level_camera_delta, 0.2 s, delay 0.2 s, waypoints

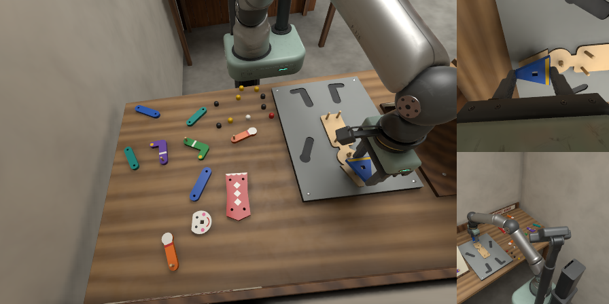R 270 453 209, 7 100 1, -9 0 100, 58. Camera 517, -8 86 51, 100 9 0

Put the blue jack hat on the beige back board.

R500508501500502500490
